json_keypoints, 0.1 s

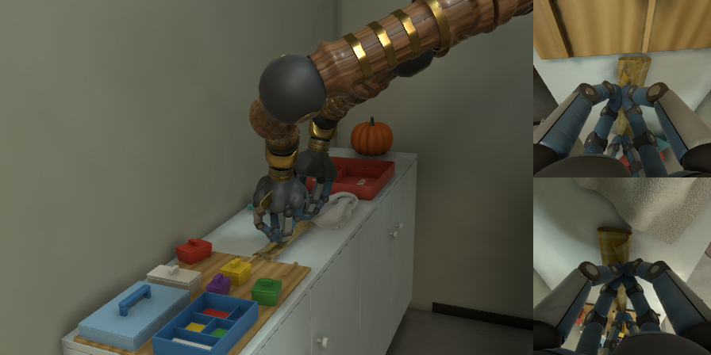R 653 -85 817, 17 21 -96, -71 70 3, 0, tips 0 -10 179, 13 2 180, 1 9 181, -11 0 181. L 652 87 817, 17 -21 -96, 71 70 -3, 1, tips 0 11 179, 12 -1 179, 1 -10 181, -9 1 183. Base. Camera 59 1326 1391, 43 -86 -29, -90 -44 -4
{"right": {"points": [633.3, -110.3, 932.7, 660.5, -92.3, 816.8, 646.2, -78.3, 817.3], "thumb": [0.0, -10.1, 179.2], "index": [13.3, 2.1, 179.5], "middle": [0.6, 8.7, 180.5], "ring": [-10.9, -0.2, 181.1]}, "left": {"points": [631.2, 112.3, 932.6, 659.2, 94.6, 816.7, 644.1, 79.7, 817.3], "thumb": [0.0, 11.3, 178.6], "index": [12.3, -1.0, 178.9], "middle": [0.7, -9.6, 180.8], "ring": [-9.3, 0.7, 182.9]}, "base": [0.0, 0.0, 0.000]}

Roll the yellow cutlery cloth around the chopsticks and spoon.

{"right": {"points": [628.4, -110.3, 928.0, 655.4, -92.3, 812.0, 641.1, -78.3, 812.6], "thumb": [0.0, -2.2, 174.8], "index": [0.7, 0.3, 172.9], "middle": [0.4, -5.3, 172.5], "ring": [4.8, 0.0, 172.0]}, "left": {"points": [626.3, 112.3, 927.7, 653.7, 94.2, 811.9, 639.5, 80.1, 812.5], "thumb": [0.0, 4.3, 174.3], "index": [0.9, 0.4, 172.6], "middle": [-0.3, 5.4, 172.0], "ring": [7.5, 0.3, 173.8]}, "base": [-0.1, 0.0, 0.000]}
